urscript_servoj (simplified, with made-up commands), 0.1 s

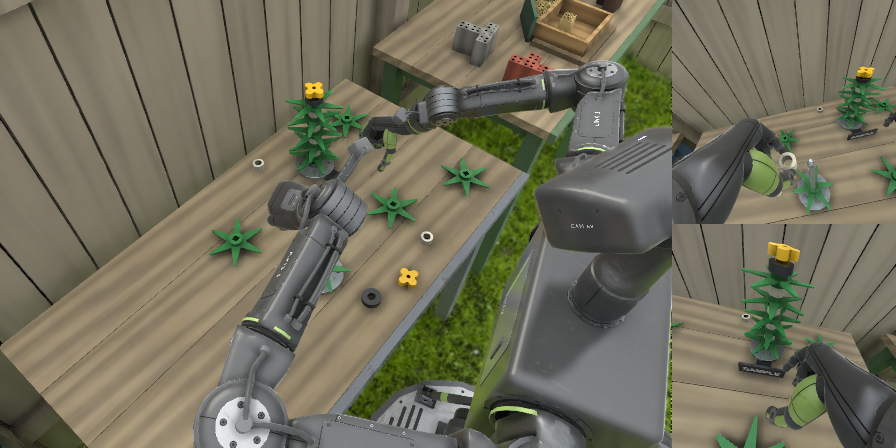R joints 59 91 -74 113 61 -39 72, 454 -416 854, 17 35 -92, 88 -47 -2, 38, tips 15 10 125, 15 84 125, 6 44 74, -10 40 66, -22 39 60. L joints 104 20 -87 109 68 -70 98, 455 -86 1023, -4 -40 -92, -100 9 1, 11, tips 15 -29 124, 15 -66 125, 6 -45 63, -10 -43 56, -22 -41 51. Torso joints 346. Base. Camera 199 407 1730, 23 -56 -80, -91 -41 2
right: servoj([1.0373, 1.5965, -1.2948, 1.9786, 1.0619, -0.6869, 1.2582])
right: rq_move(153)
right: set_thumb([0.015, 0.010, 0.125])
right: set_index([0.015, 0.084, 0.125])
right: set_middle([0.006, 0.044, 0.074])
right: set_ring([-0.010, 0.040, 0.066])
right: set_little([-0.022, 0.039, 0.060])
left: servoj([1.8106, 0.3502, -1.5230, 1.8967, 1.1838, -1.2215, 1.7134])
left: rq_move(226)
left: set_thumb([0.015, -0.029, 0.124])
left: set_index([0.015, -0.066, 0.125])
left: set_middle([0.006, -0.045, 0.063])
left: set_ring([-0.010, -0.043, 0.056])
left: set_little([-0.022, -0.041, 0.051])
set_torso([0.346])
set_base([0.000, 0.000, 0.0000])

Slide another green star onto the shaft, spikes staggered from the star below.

right: servoj([1.0323, 1.5493, -1.2755, 1.7902, 1.1691, -0.6544, 1.1196])
right: rq_move(154)
right: set_middle([0.006, 0.043, 0.074])
right: set_little([-0.021, 0.039, 0.060])
left: servoj([1.8243, 0.3312, -1.5061, 1.8568, 1.2066, -1.2281, 1.6897])
left: rq_move(255)
left: set_thumb([0.015, -0.038, 0.122])
left: set_index([0.016, -0.057, 0.123])
left: set_little([-0.021, -0.041, 0.051])
set_base([0.000, 0.000, -0.0002])
